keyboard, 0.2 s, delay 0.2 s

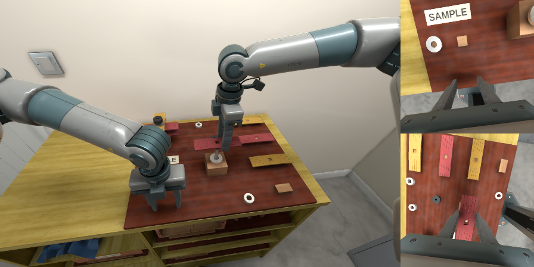R 78 397 394, 0 100 0, 13 0 -99, 47. L -103 501 226, 0 100 0, 99 0 13, 60. Base. Camera 557, 0 67 74, 100 0 0

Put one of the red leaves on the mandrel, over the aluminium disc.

R> f9 s1 x1
